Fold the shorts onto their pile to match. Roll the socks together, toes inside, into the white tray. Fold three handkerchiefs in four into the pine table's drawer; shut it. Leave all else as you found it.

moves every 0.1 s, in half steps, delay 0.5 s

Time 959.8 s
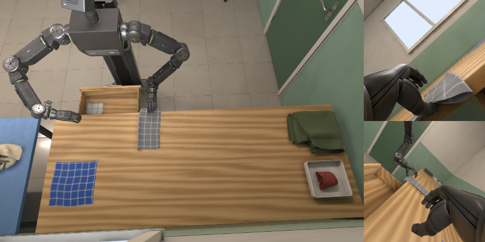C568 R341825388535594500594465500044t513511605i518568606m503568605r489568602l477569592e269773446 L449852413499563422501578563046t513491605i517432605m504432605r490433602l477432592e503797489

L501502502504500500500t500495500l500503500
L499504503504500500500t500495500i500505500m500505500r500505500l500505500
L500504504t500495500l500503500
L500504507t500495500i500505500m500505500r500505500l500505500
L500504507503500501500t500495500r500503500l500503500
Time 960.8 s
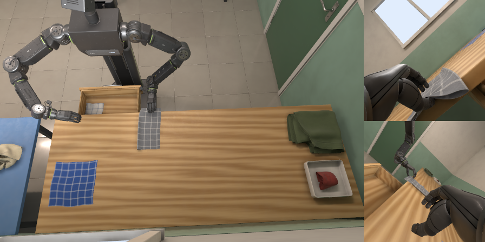C568 R341825388535594500594465500044t513511605i518568606m503568605r489568602l477569592e269773446 L449853413499571429501571571019t513478605i517446605m504447605r490446602l477444592e504794489

L500502507t500491497i500505498m500503499r500506500l500506500
Lt500496500i500505500m500505500r500504500
Lr500506500l500506500
Lt500499501i500504500m500504500r500506500l500506500
Lt500496500i500506499m500505500
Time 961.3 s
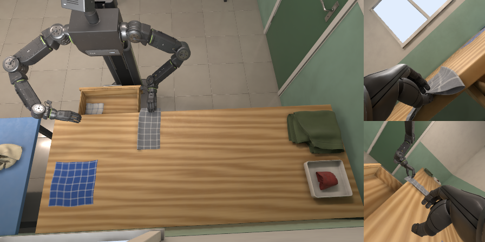C568 R341825388535594500594465500044t513511605i518568606m503568605r489568602l477569592e269773446 L449854414499572430501570572008t513472605i517452605m504451605r490451602l477450592e504794489

Lt500494500i500506499m500505500
Lm500505500
Lt500494499i500504499m500502499
Lt501486495i499507497m500505497
Lt502480493i499510496m500506497
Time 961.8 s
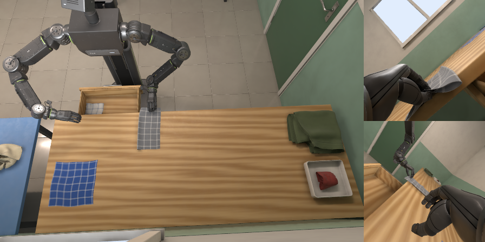C568 R341825388535594500594465500044t513511605i518568606m503568605r489568602l477569592e269773446 L449855415499572430501570572000t513468605i518456606m504457605r489461603l476459592e504794490

Lt502479492i498512495m501507497
Lm501507497
hold
hold
hold
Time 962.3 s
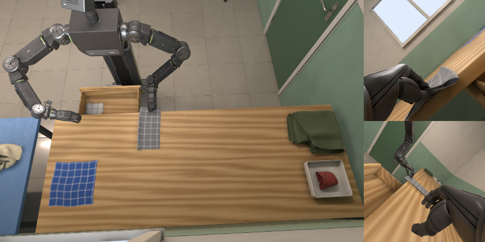C568 R341825388535594500594465500044t513511605i518568606m503568605r489568602l477569592e269773446 L449855415499572430501570572000t512468606i518457606m503458606r490462602l476460592e504794490

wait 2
L499496510503500501500
L500492519506500501500
L500488531509500499500
L499482536512500500500
L497474537516500499500
L497468533519500500500
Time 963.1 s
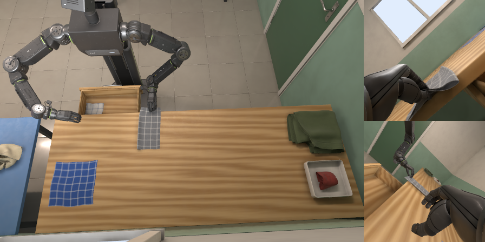C568 R341825388535594500594465500044t513511605i518568606m503568605r489568602l477569592e269773446 L449855415499572430501570572000t511467606i515456606m503459606r490462602l476460592e504794490

L498464515521500499500
L500462496523498500500
L501460478523498500500
L502458468522498501500
L501458464521498499500
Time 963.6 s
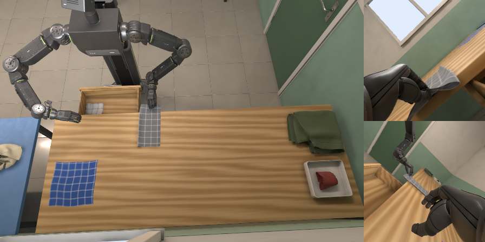C568 R341825388535594500594465500044t513511605i518568606m503568605r489568602l477569592e269773446 L449852421499576435501565576000t511467606i515456606m503459606r490462602l476460592e506790491

L500458462521498499500
L499460461523498500500
L499462461526498500500
L501462460529500501500
L499464461529500501500
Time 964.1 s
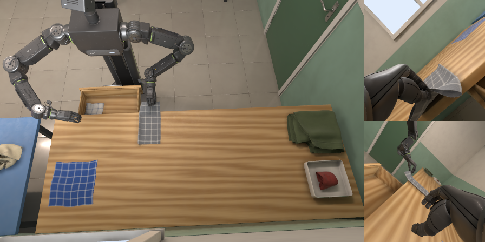C568 R341825388535594500594465500044t513511605i518568606m503568605r489568602l477569592e269773446 L449845420500586449500551586000t511467606i515456606m503459606r490462602l476460592e509782490

L499466461529500501500
L498470459528498499500
L500474458529498501500
L500478458529498501500
L500480458532498502500
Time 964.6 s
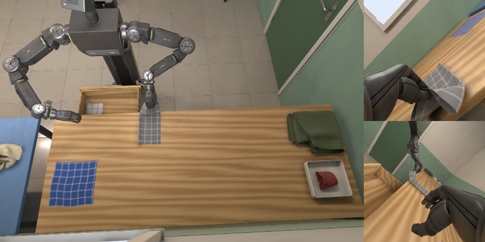C568 R341825388535594500594465500044t513511605i518568606m503568605r489568602l477569592e269773447 L449836411501594467499533594000t511467606i515456606m503459606r490462602l476460592e510777485

L500484458533498501500
L500486458533498501500
L499486461531498500500e478508441
L499488468524498501500
L499490475519500500500
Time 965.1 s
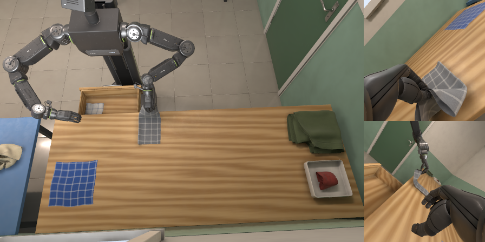C568 R341825388535594500594465500044t513511605i518568606m503568605r489568602l477569592e269773447 L450831403500599485497515599000t511467605i515456606m503459607r490462602l476460592e509779478

L499494484512500500500
hold
hold
L501498502
hold
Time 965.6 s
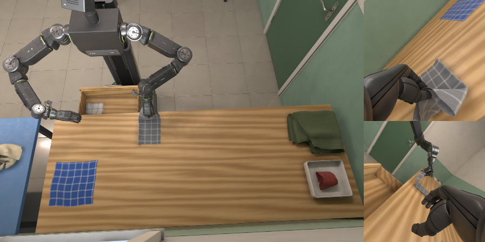C568 R341825388535594500594465500044t513511605i518568606m503568605r489568602l477569592e269773447 L450829395500600508496492600000t511467605i515456606m503459607r490462602l476460592e505781467

hold
hold
L500502493506500501500
L500502481512500500500e488498472
L500504469517500501500e481492458
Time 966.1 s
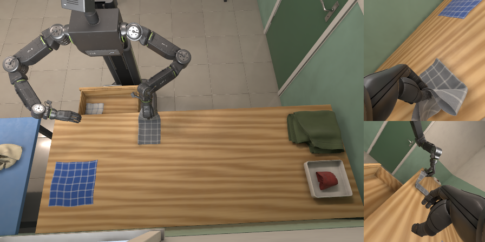C568 R341825388535594500594465500044t513511605i518568606m503568605r489568602l477569592e269773447 L450828393500599514496486599000t511467605i515456606m503459607r490462602l476460592e503781464

L500506462522500501500e475488447
L501508460524500501500e473484444
L500508458524500501500e468482440
L501508460524500501500e466480441
L499510461523500500500e460482440
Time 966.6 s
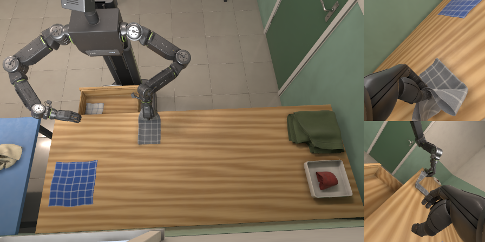C568 R341825388535594500594465500044t513511605i518568606m503568605r489568602l477569592e269773447 L450828392499599516496484599000t511467605i514456606m503459607r490462602l476460592e502781462

L500514462523502500500e460480443
L500520462523502500500e456484445
L500526462523502500500e452486445
L500528462523502500500e445490445
L500530465521502499500e444488448
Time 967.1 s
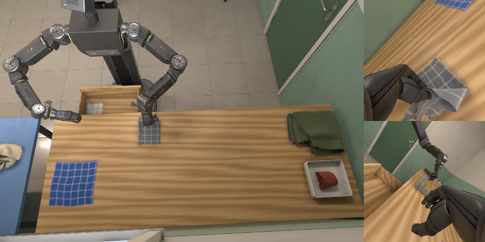C568 R341825388535594500594465500044t513511605i518568606m503568605r489568602l477569592e269773447 L450830384498594533496467594000t511467605i514456606m503459607r490462602l476460592e497778451

L501532467519502500500e442490451
L500532469514500501500e442496456
L501534471512500500500e442496459
L501536476509500499500e443500465
L502536477509500499500e439504465
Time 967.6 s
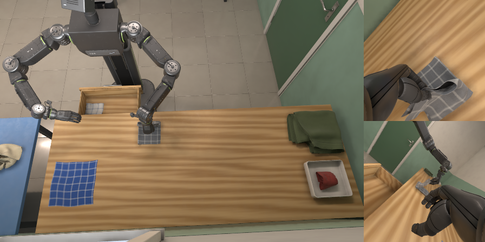C568 R341825388535594500594465500044t513511605i518568606m503568605r489568602l477569592e269773447 L450835376498586550498450586000t511467605i514456606m503459607r490462602l476460592e488775439

L502534480e445506473
L501532486
L501530490497500499500
L500526493
hold
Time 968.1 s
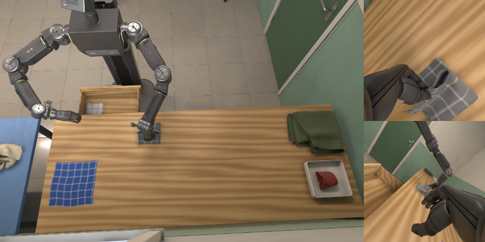C568 R341825388535594500594465500044t513511605i518568606m503568605r489568602l477569592e269773447 L450842369498580561499439580000t511467605i514455606m503459607r490462602l476460592e476773430

hold
hold
hold
hold
hold
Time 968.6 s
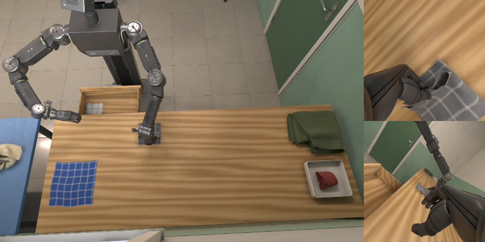C568 R341825388535594500594465500044t513511605i518568606m503568605r489568602l477569592e269773447 L450849365498578562498438578000t511467605i514455606m503459607r490462602l476460592e468776426

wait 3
L501490506
L502482511
L502472515
L502468515
L502462515498500501500
L501460516497500499500e527468509
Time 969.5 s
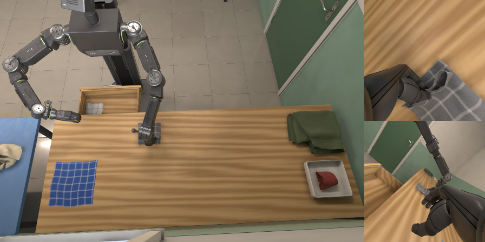C568 R341825388535594500594465500044t513511605i518568606m503568605r489568602l477569592e269773447 L450850365499579562498438579000t511467605i514455606m503459607r490462602l476460592e467776426

L502456518496500500500e531456512
L503454520496500500500
L502460515496500500500
L501472509496500500500
L501494494500500500500
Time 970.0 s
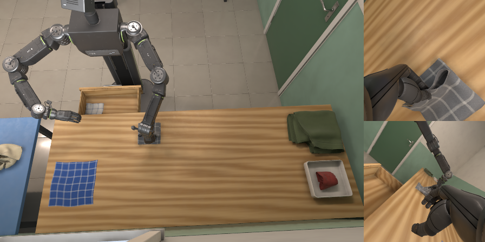C568 R341825388535594500594465500044t513511605i518568606m503568605r489568602l477569592e269773447 L450844367499579561498439579000t511467605i514455606m503459607r490462602l476460592e472773427

L500512481504500500500
L500526474507500500500
L500532474
L502534480503500501500
L502534485
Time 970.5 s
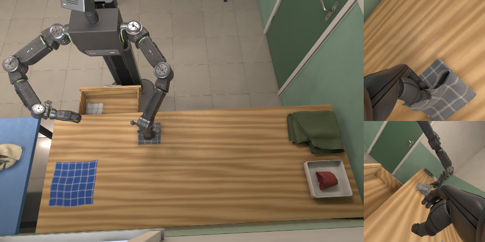C568 R341825388535594500594465500044t513511605i518568606m503568605r489568602l477569592e269773447 L451837370499581558498442581000t511467605i514455606m503459607r490462602l476460592e479766430

L503534489
L501534490
L500532493497500499500
L500526496
L500516500
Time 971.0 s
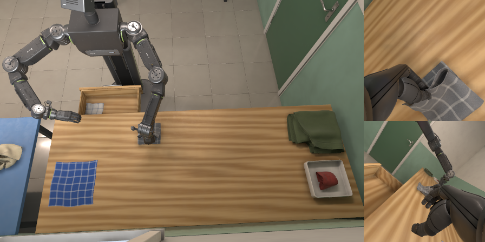C568 R341825388535594500594465500044t513511605i518568606m503568605r489568602l477569592e269773447 L451843364498579561499439579000t511467605i514455606m503459607r490462602l476460592e469771426

hold
L502500503497500499500
hold
hold
hold
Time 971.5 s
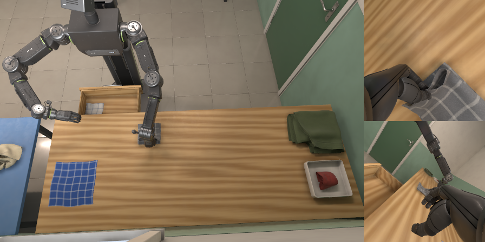C568 R341825388535594500594465500044t513511605i518568606m503568605r489568602l477569592e269773447 L451849362498579561498439579000t511467605i514455606m503459607r490462602l476460592e464775424

L499498503
hold
hold
hold
L501504502
L501510502496500500500
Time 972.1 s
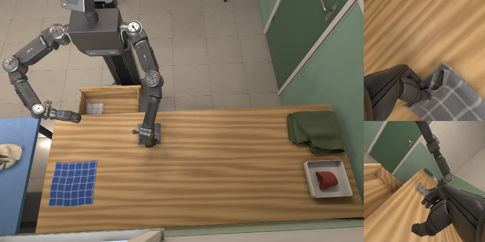C568 R341825388535594500594465500044t513511605i518568606m503568605r489568602l477569592e269773447 L451850362499580560498440580000t511467605i514455606m503459607r490462602l476460592e464776424

L500514500
L500512500491500501500i502513495
L502508499484500501500t502486495i502510497m501503497r500497500l500497500
L502504496476498499500t502492497i502506498m500501498r500496500l500496500
L502502496471498499500t500503499i501496499m500493498r500492500l499488501
L501500494471498499500t500499499i501501499m500498499r500496500l500496500e540486515
L501498494472498501500t500504499i501495499m500493499r500493500l500493500
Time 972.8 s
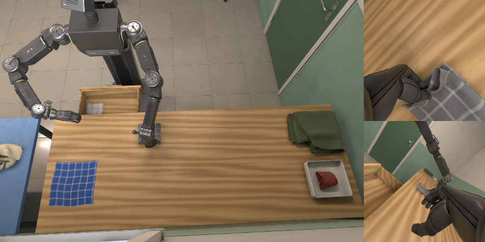C568 R341825388535594500594465500044t513511605i518568606m503568605r489568602l477569592e269773447 L451851362499581559498441581000t511467605i515455606m503459607r490462602l476460592e464776425

L500498493474498500500t500502499i500497499m500497500r500496500l501498499
L501498494477498500500t500508500i500492500m500492500r500492500l500494500
L500498496479500501500t500503500i500497500m500498500r500497500l500497500
L501496494479500501500t500507500i500493500m500493500r500492500l500493500
L500496496481500500500t500503500i500498500m500498500r500497500l501496500
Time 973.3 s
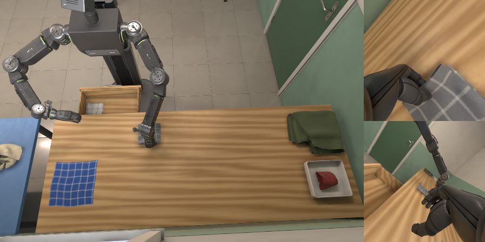C568 R341825388535594500594465500044t513511605i518568606m503568605r489568602l477569592e269773447 L451853360499590544497456590000t513467605i518454605m503454605r490455602l476452592e472775428

L502496496481500500500t500508500i500492500m500492500r500492500l500492500
L501496497483500499500t500503500i500498500m500497500r500497500l500497500
L502496499481500500500t500508500i500493500m500493500r500493500l500493500
L501496502481500500500t500502500i500498500m500498500r500498500l500498500
L499494510484500501500t500507500i500493500m500493500r500493500l500493500
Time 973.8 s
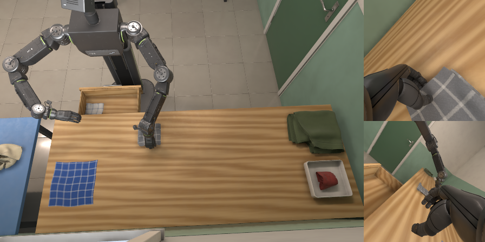C568 R341825388535594500594465500044t513511605i518568606m503568605r489568602l477569592e269773447 L451853357499596527496473596016t512475604i518446605m503446605r490446602l477444592e479773431

L499488517486500499500t500502500i500498500m500498500r500498500l500498500
L499480529487500501500t500506500i500495500m500495500r500495500l500494500e529484520
L500474538486500499500t500503500i500498500m500498500r500498500l500498500
L498470546487500501500t500504500i500496500m500496500r500496500l500496500
L498470546487500501500m500498500
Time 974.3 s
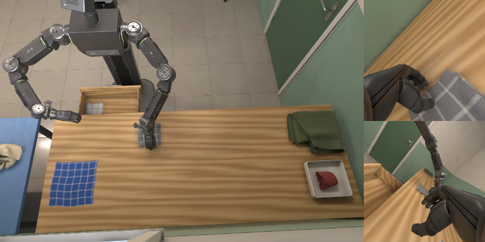C568 R341825388535594500594465500044t513511605i518568606m503568605r489568602l477569592e269773447 L451852356500599514496486599029t512482604i518439605m503439605r489439602l477438592e482772434

L497472542488500500500t500503500i500497500m500497500r500497500l500497500
L499478533
L499486522496500500500m500499500
hold
hold
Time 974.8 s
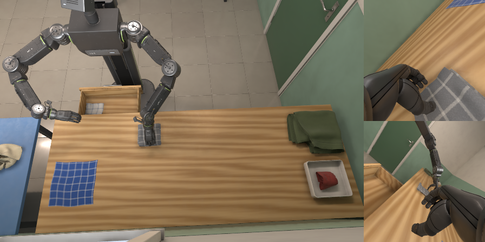C568 R341825388535594500594465500044t513511605i518568606m503568605r489568602l477569592e269773447 L451848362500600505496495600040t512487604i518435605m503434605r489434602l477432592e489770439

L500498504
hold
hold
L499500503500508500500t501500500l500501500
L500500504500518500500t501499500i500501500r500501500
